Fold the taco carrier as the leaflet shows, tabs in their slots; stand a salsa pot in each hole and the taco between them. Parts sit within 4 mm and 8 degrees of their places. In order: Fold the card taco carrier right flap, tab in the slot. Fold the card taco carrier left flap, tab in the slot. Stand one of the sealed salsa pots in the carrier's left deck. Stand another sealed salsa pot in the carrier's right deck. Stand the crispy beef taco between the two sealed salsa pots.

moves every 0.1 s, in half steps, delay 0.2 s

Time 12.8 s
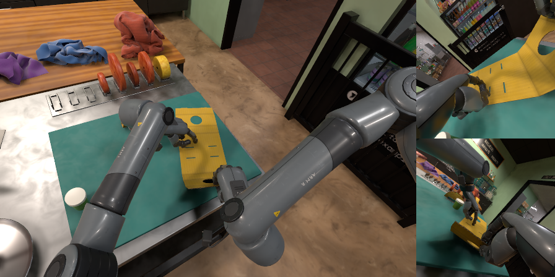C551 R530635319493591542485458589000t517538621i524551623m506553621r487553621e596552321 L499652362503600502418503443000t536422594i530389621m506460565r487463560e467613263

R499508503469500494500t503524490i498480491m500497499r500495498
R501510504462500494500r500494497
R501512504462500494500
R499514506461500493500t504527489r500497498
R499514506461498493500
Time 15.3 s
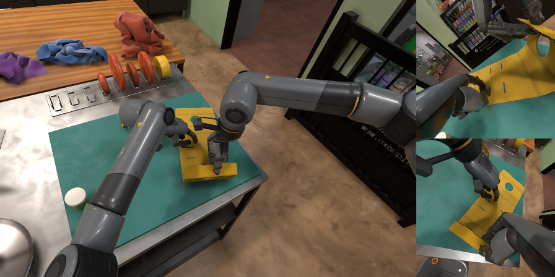C551 R527634333510582443486558580000t517537622i524549624m506551622r487550622e613564325 L499652362503600502418503443000t536422594i530390620m506460565r487463560e467613263

R498502528
R499490523
R499484523
R497484524t504525489i498479489m500498499r500496498
R497486527
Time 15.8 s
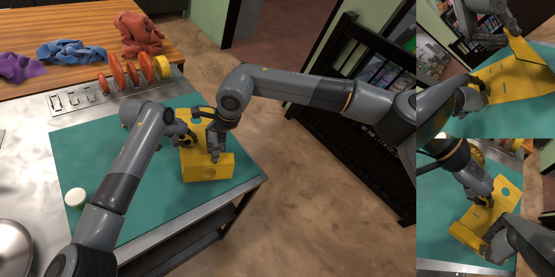C551 R526633340510582443486558580000t517537622i524549624m506551622r487551622e611565325 L499652362503600502418504443000t536422594i530390620m506460565r487463560e467613263

R497486527
R498488528
R498492528
R498496518
hold
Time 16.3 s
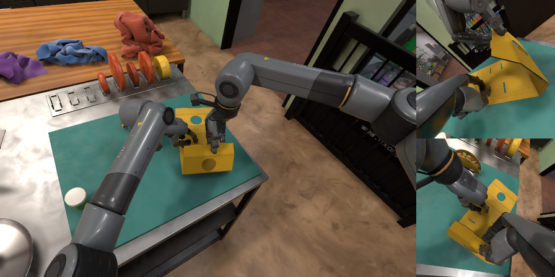C551 R525629346510582443486558580000t517537622i524549624m506551622r487551622e608564325 L500652362503600502418504443000t536422594i530390620m506460565r487463560e467613263

hold
R500498507t502513496i499489496m500499500r500498499 Li499510503
Rt499500500i500499500m500499500r500499500
R500496507t500499500i500501500m500501500r500501500
R498494508t500499500i500504501m500502500r500502500
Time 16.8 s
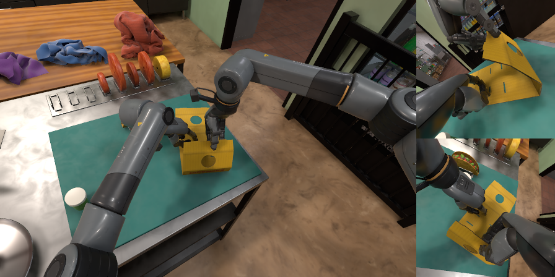C551 R525629347510582443486558580000t517536623i524549625m506551622r487551622e608564325 L500652362503600502418504443000t536422594i530390620m506460565r487463560e467613263

R497478517t500499499i500503500m500503500r500503500
R496464522503500501500t500499499i500505501m500504500r500503500
R498462511510500500500t500492500i501514500m500510501r499513500
R502470492519500504500t500487501i502520501m500513501r499516499
R507484471528500505500t500483501i502521500m500517502r498520500
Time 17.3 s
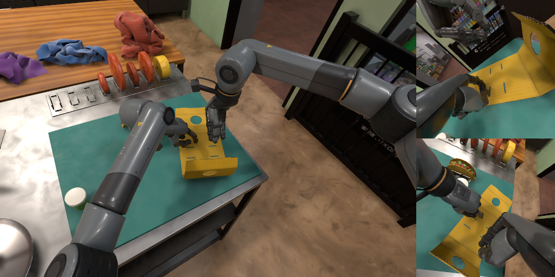C551 R524622350509584446486555583007t517532622i524553626m506557622r487556622e608561324 L500652362503600502418504443000t536422594i530390620m506460565r487463560e467613263

R510494459533500506500t500482500i502521499m500518501r498518500
R512500453535500505500t500481500i502521499m500519501r498519500
R509502453535500505500t500482500i502520499m500518501r499515500
R509504453534500503500i501514500m500515500r499514499e518464488 Li499510504
R510502452535500505500t500495500e508464487
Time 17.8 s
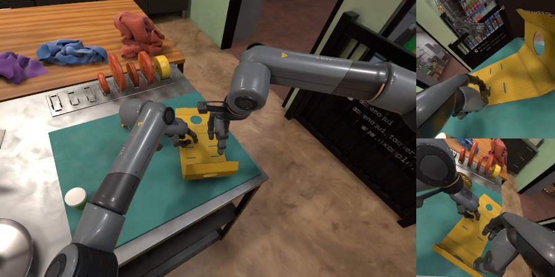C551 R527620340504597475484526595064t517505623i527586625m506585625r484586622e618552322 L500652362503600502418504443000t536422594i530390620m506460565r487463560e467613263

R510502452535500505500
R510502454532500505500 Li499509503
R509502460529500504500 Li499508503
R508502465525500505500
R505502475518500502500 Li499508502
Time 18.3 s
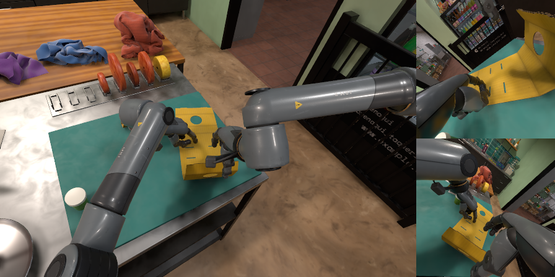C551 R530620328499600507483493598078t517500623i528594625m506594624r483594621e618544319 L500652362503600502418504443000t536422594i530390621m506460565r487463560e467613263

R503504486511500502500
R501504494506500501500
Li499510503
hold
hold
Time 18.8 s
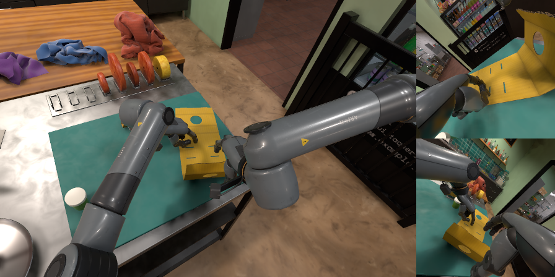C551 R531620324497598517483482597078t517500623i528594625m506594624r483594621e615543319 L500652362503600502418503443000t536422594i530390620m506460565r487463560e467613263

hold
hold
R499504506
Li499510503
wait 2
R505518475507500500500
R510534452513500501500
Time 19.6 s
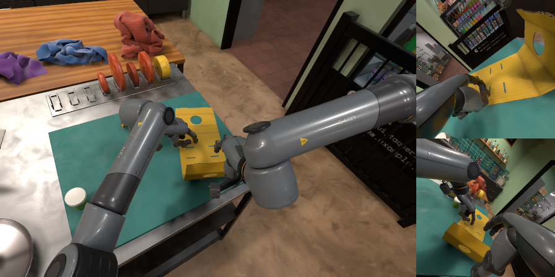C551 R531620325497598517483483597078t517500623i528594625m506594624r483594621e615543319 L500652362503600502418504443000t536422594i530390621m506460565r487463560e467613263

R507544461514500503500
R503544486511500502500
R498530518507500500500
R494516541506500501500
R492514552
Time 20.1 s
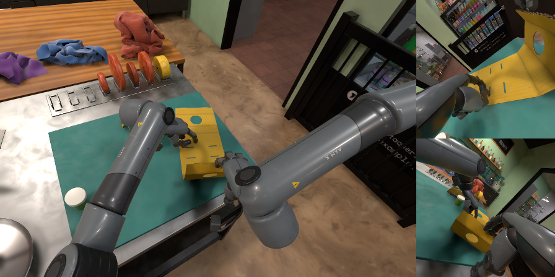C551 R532630319495596528484472595078t517500623i528594625m506594624r483594621e607547321 L500652362503600502418504443000t536422594i530390620m506460565r487463560e467613263

R491518554503500501500
R492522552
R491528547502500499500
R492534542502500499500
R493538536
